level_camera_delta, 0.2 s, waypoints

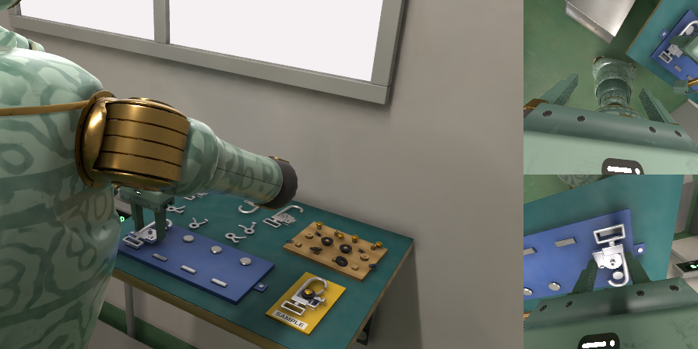R -208 593 955, 3 100 6, -86 0 51, 51. L -416 430 900, 0 100 0, 98 0 -20, 110. Camera 629, 2 42 91, 100 -6 0

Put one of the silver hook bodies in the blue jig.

R500501500500501500491 L500500500500501500500
